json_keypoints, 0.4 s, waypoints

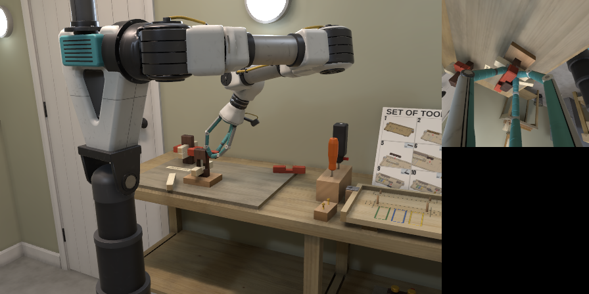R 466 51 121, -9 48 -87, -98 -18 1, 12, tips 0 -27 198, 3 4 199, -4 3 199. Base. Camera -573 -801 505, 76 60 -26, 61 -79 -3
{"arm": {"points": [477.5, -6.1, 225.6, 482.1, 54.1, 120.7, 450.9, 48.5, 120.9], "thumb": [0.0, -26.7, 198.3], "index": [3.2, 3.7, 198.5], "middle": [-3.7, 3.5, 198.5]}, "base": [0.0, 0.0, 0.000]}

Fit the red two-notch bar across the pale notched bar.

{"arm": {"points": [477.7, -7.0, 182.7, 493.9, 55.2, 77.7, 439.6, 45.4, 78.0], "thumb": [0.0, 2.5, 188.6], "index": [-30.5, -17.3, 177.7], "middle": [29.9, -17.4, 177.4]}, "base": [-0.1, 0.0, 0.000]}
